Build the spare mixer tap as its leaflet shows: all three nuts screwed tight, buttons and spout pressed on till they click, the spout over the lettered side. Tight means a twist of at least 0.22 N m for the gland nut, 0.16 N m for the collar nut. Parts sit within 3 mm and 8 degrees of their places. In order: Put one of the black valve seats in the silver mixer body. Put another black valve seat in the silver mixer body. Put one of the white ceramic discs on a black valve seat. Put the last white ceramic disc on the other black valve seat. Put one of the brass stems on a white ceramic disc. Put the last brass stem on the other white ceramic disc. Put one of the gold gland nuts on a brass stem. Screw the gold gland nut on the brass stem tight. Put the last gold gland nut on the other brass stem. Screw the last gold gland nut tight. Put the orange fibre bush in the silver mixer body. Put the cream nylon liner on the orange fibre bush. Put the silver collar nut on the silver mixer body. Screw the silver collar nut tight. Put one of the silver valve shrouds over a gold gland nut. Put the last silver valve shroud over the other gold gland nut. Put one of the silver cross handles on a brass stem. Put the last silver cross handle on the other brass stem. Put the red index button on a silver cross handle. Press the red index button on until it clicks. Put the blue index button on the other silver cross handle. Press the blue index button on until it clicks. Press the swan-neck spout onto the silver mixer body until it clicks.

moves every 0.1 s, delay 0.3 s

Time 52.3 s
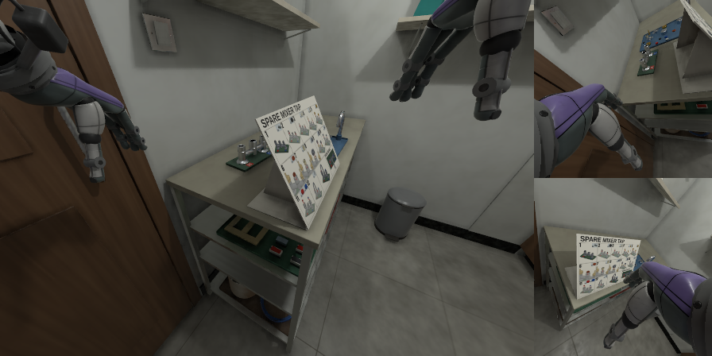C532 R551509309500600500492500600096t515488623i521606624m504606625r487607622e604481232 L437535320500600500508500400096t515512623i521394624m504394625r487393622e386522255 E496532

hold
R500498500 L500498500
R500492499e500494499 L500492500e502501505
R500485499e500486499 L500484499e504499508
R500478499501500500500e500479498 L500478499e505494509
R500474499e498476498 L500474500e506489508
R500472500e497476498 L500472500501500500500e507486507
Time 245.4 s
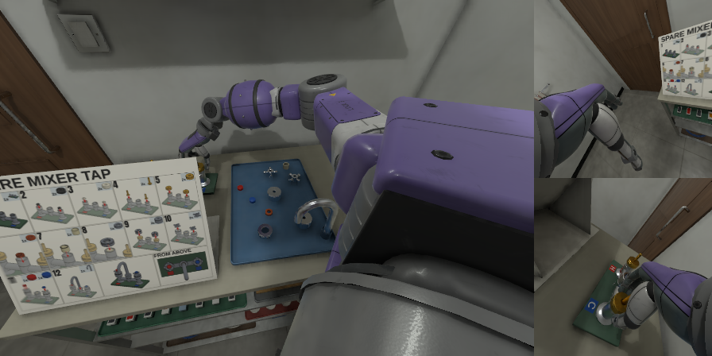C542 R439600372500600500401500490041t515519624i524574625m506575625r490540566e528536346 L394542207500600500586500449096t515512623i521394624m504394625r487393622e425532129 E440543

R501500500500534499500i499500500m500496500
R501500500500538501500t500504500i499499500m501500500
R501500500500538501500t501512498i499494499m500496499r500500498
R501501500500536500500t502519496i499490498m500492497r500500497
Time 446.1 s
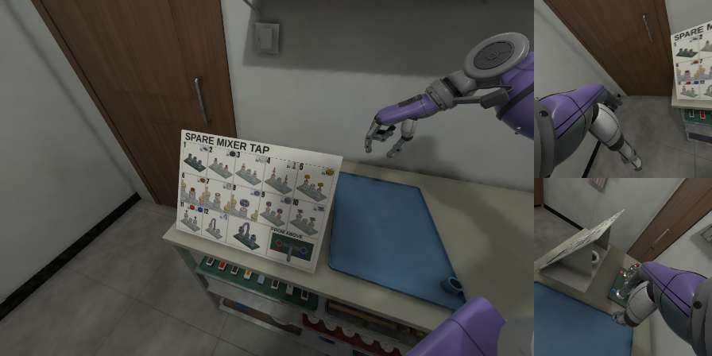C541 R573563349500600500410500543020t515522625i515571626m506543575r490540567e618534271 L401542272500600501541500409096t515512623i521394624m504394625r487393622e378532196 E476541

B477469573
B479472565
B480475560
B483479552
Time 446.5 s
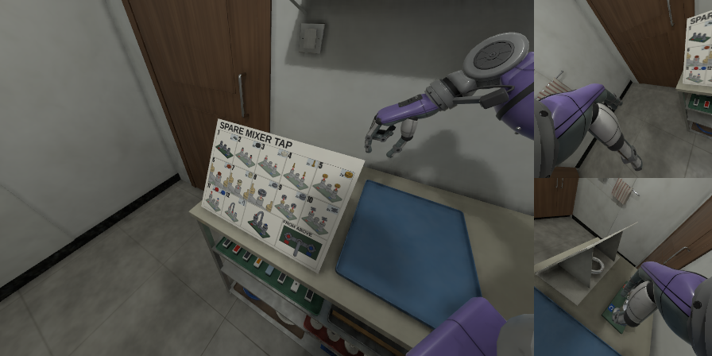C541 R573563349500600500410500543020t515522625i515571626m506543575r490540567e618534272 L401542272500600501541500409096t515512623i521394624m504394625r487393622e379532195 E476541

B485482544
B488486535
B491490525
B495494515
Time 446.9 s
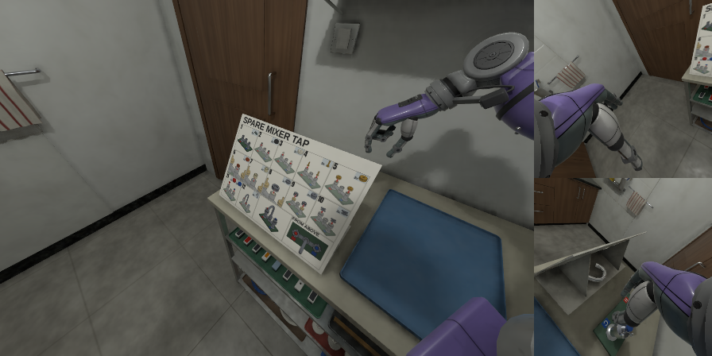C541 R573563349500600500410500543020t515522625i515571626m506543575r490540567e618534273 L401542272500600501541500409096t515512623i521394624m504394625r487393622e379532194 E476541

hold
hold
hold
hold
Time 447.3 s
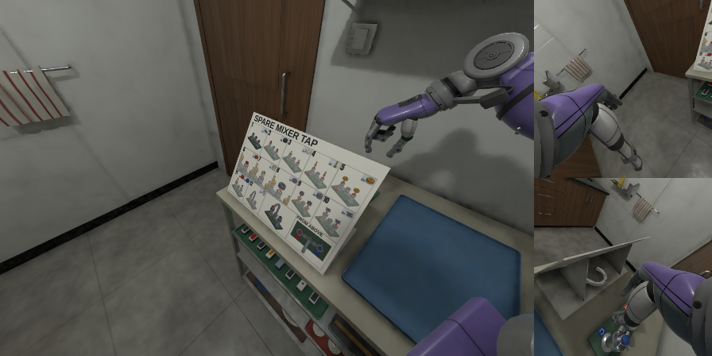C541 R573563349500600500410500543020t515522625i515571626m506543575r490540567e618534274 L401542272500600500541500409096t515512623i521394624m504394625r487393622e381532191 E476541

hold
hold
hold
R492509504498499501500
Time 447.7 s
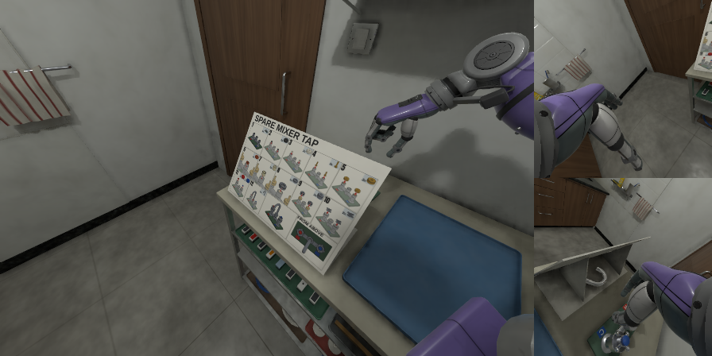C541 R573563349500600500410500543020t515522625i515571626m506543575r490540567e619534274 L401542272500600500541500409096t515512623i521394624m504394625r487393622e381532191 E476541

R483519508496497502500t500498500i500502500
R473530512493496502500
R467536514491495503500
R465539512491495503500
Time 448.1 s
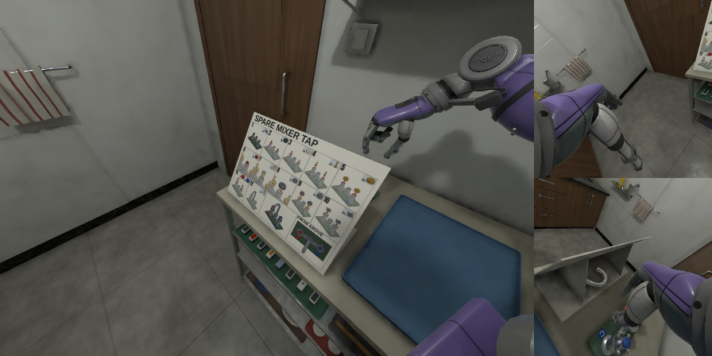C541 R571565350499600498409500542020t515522625i515571626m506543575r490540567e618533275 L401542272500600500541500409096t515512623i521394624m504394625r487393622e381532191 E476541

R466540510491495504500
R470537506492496503500
R474533504494497503500
R476529501495497502500
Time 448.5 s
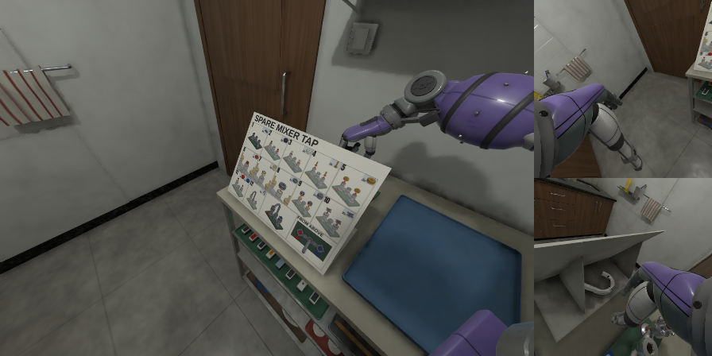C541 R558580354496599486407501536023t515521625i515573626m506543575r490540567e612532286 L401542272500600500541500409096t515512623i521394624m504394625r487393622e381532191 E476541

R477528499496497502500
R478527498496497502500
R479528497496498502500e486506514
R479528495496498502500e487506512
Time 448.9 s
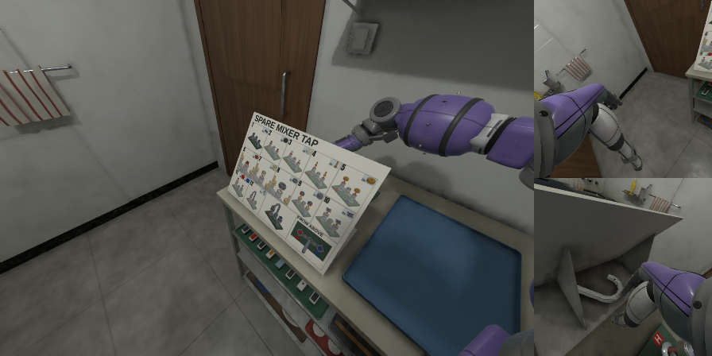C541 R546593355494597476405501530023t515521625i515573626m506543575r490540567e605535296 L401542272500600500541500409096t515512623i521394624m504394625r487393622e381532191 E476541

R480527495497498502500e487508511
R483524494497498501500
R487516497498498501500
R493509498498499501500
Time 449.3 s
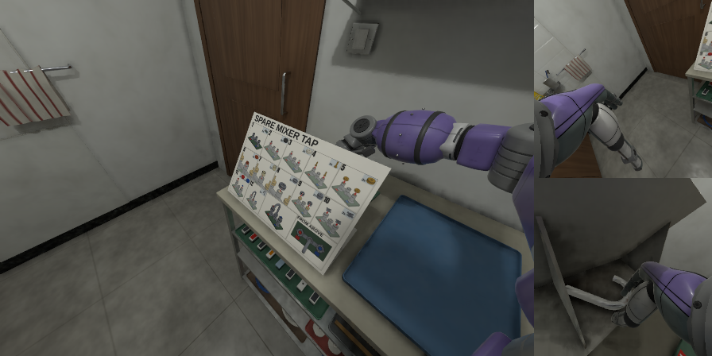C541 R538605353492595470404500527023t515521625i515573626m506543575r490540567e599537301 L401542272500600500541500409096t515512623i521394624m504394625r487393622e381532191 E476541

hold
hold
hold
R500501500
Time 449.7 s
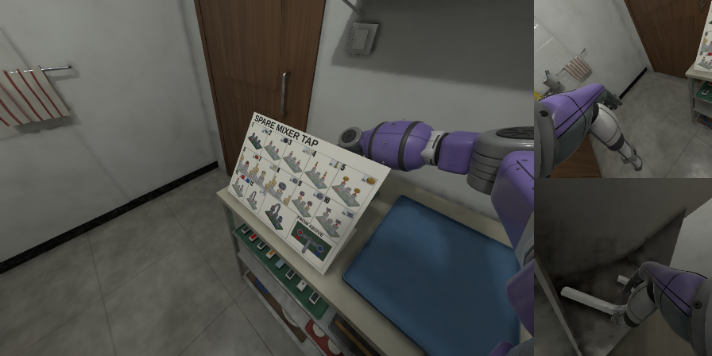C541 R533611352491594467403500525023t515521625i515573626m506543575r490540567e595541305 L401542272500600500541500409096t515512623i521394624m504394625r487393622e381532191 E476541

hold
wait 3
Re502507497
Re502513497
Re503515495
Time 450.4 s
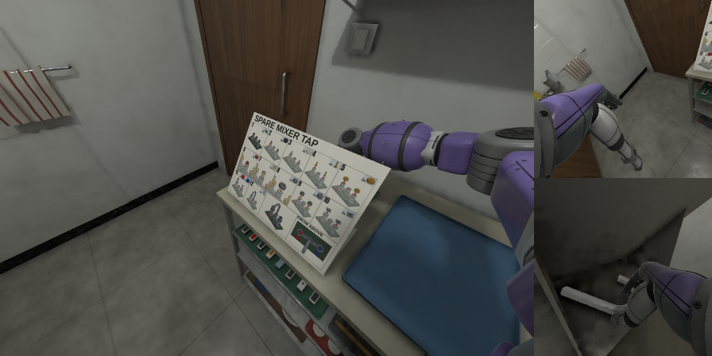C541 R533611352491594467403500525023t515521625i515573626m506543575r490540567e595541305 L401542272500600500541500409096t515512623i521394624m504394625r487393622e381532191 E476541

Re502515495
Re501515495
Re500515496
R500500500e500515496
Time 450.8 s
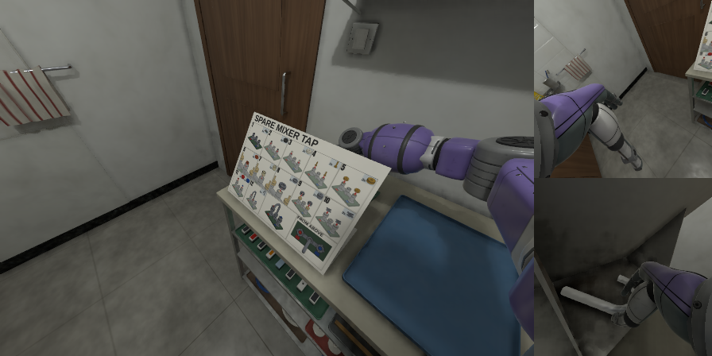C541 R533611352491594467403500525023t515521625i515573626m506543575r490540567e596545303 L401542272500600500541500409096t515512623i521394624m504394625r487393622e381532191 E476541

Re499516496
Re498516496
Re497517496
Re497519495
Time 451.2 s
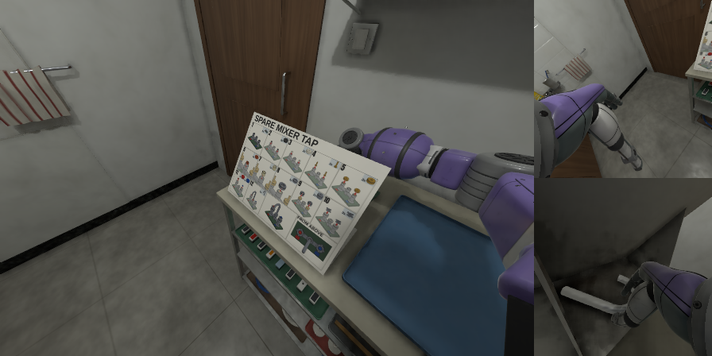C541 R533611352491594467403500525023t515521625i515573626m506543575r490540567e596551302 L401542272500600500541500409096t515512623i521394624m504394625r487393622e381532191 E476541

Re495520495
Re494520495
Re492520496
Re490522496
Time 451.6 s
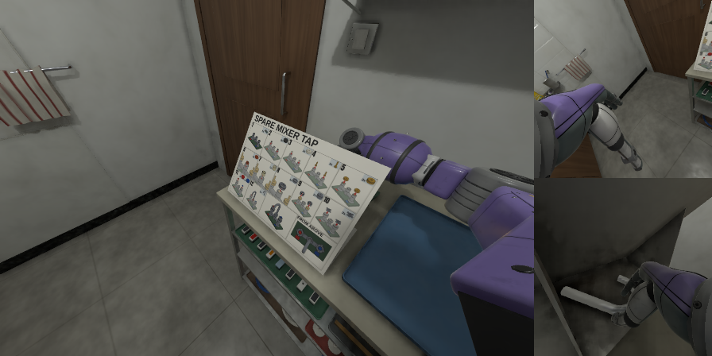C541 R533611352491594467403499525023t515521625i515573626m506543575r490540567e595558300 L401542272500600500541500409096t515512623i521394624m504394625r487393622e381532191 E476541

Re488523496
Re488520496
hold
hold
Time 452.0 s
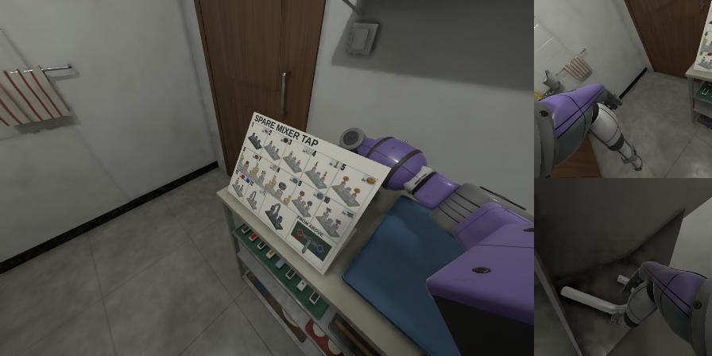C541 R533611352491594467403499525023t515521625i515573626m506543575r490540567e592567298 L401542272500600500541500409096t515512623i521394624m504394625r487393622e381532191 E476541

hold
hold
R501504495500499500500
R501510490500498499500
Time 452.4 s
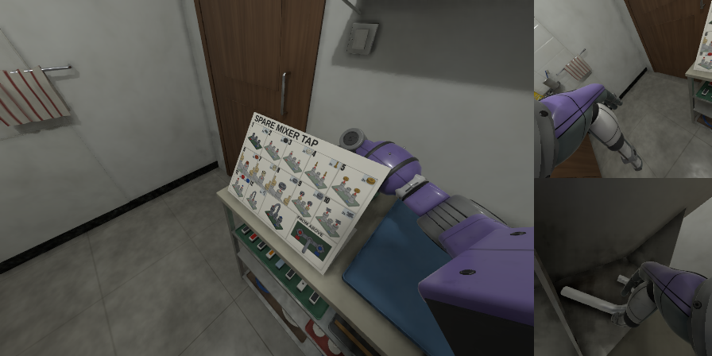C541 R533611352491594467403500525023t515521625i515573626m506543575r490540567e589572297 L401542272500600500541500409096t515512623i521394624m504394625r487393622e381532191 E476541

R500514489
R499515492
R499513495
R499509497
hold
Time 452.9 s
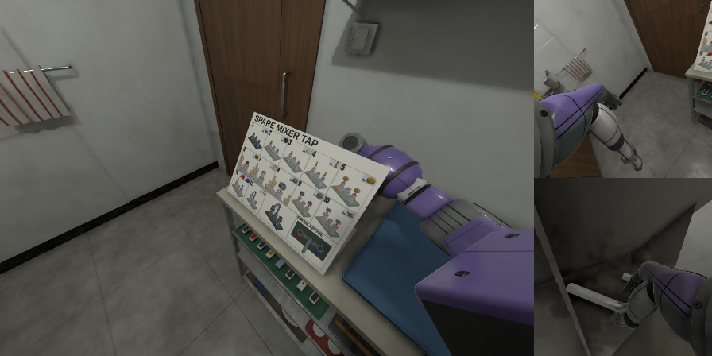C541 R533614349492594467403500524023t515521625i515573626m506543575r490540567e590573295 L401542272500600500541500409096t515512623i521394624m504394625r487393622e381532191 E476541

R500503499
Rt500504500i500496500
Rt500506500i500494500
Ri500493500
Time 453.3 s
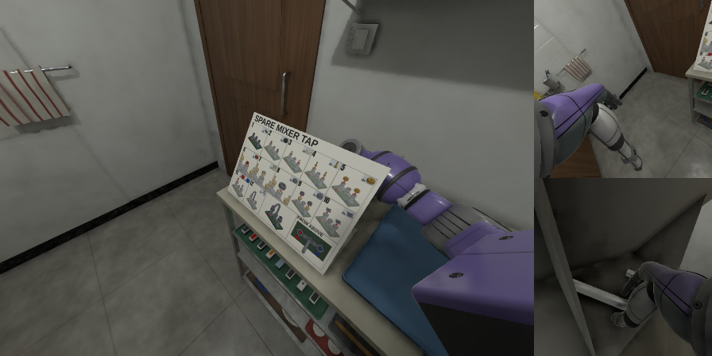C541 R533618347492594467403500524023t515520625i515573626m506543575r490540567e590574294 L401542272500600500541500409096t515512623i521394624m504394625r487393622e381532191 E476541

Rt500507499i500493499
Rt500507499i500493499
Ri500494500
Rt499505500i499501500
Rt499504500
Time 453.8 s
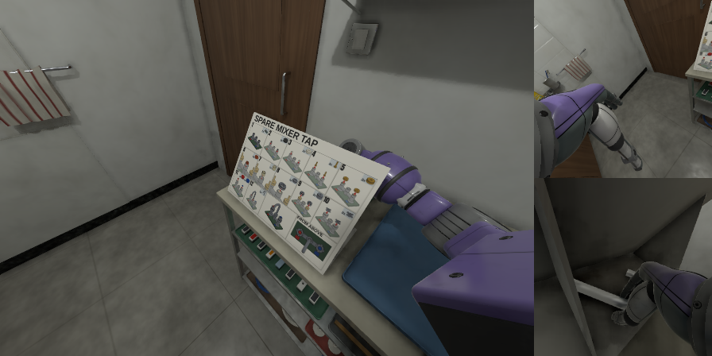C541 R533618347493594467403501524017t515523625i516566626m506543575r490540567e590574294 L401542272500600500541500409096t515512623i521394624m504394625r487393622e381532191 E476541

Rt499504500
Rt499505500
Rt499505500
Rt499506500
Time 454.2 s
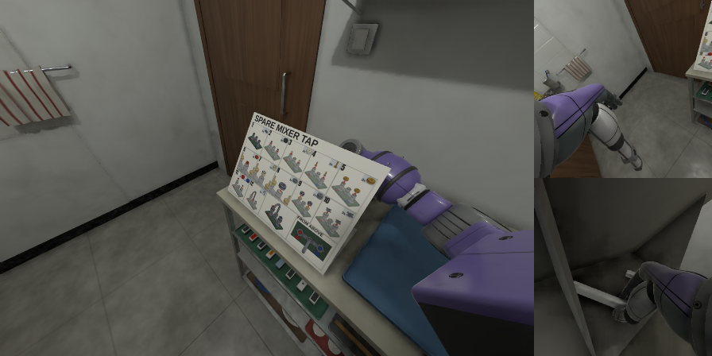C541 R533618347492594467403500524009t516530625i515565625m506544575r490540567e590574294 L401542272500600500541500409096t515512623i521394624m504394625r487393622e381532191 E476541

Rt499503499i500499500
Rt500514496i502488497m500500498r500500498
Rt502525490i504478492m500500497r500500497
Rt502532486i505472487m500500497r500500497
Rm500500497r500500497
Rt502530487i504472488m500500497r500500497
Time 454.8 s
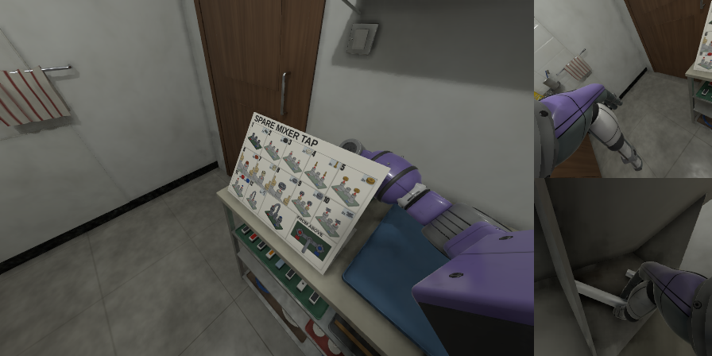C541 R533618347493594467403501524006t516532625i516563625m506544574r490540565e590574294 L401542272500600500541500409096t515512623i521394624m504394625r487393622e381532191 E476541

Rm500500497r500500497
Ri504472487m500500497r500500497
hold
Rm500500497r500501497
